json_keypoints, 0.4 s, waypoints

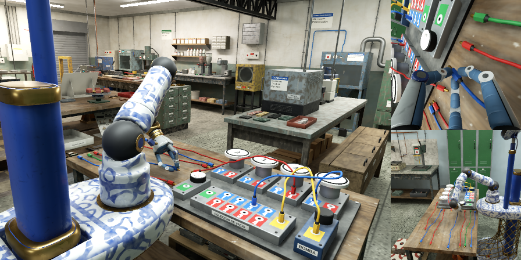R 407 142 904, -7 -74 -66, 6 66 -75, 13, tips 0 -16 144, 12 5 145, -12 5 145. Base. Camera -371 -610 1363, 74 62 -26, 64 -76 3
{"arm": {"points": [415.4, 231.5, 983.8, 406.3, 131.3, 916.4, 408.1, 152.9, 891.9], "thumb": [0.0, -16.3, 144.0], "index": [12.4, 5.2, 145.1], "middle": [-12.3, 5.0, 145.4]}, "base": [0.0, 0.0, 0.000]}

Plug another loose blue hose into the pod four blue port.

{"arm": {"points": [416.6, 224.8, 995.1, 407.6, 129.0, 922.6, 408.8, 142.4, 907.6], "thumb": [0.0, -7.8, 140.0], "index": [-7.2, -1.9, 133.6], "middle": [7.7, -2.0, 133.5]}}
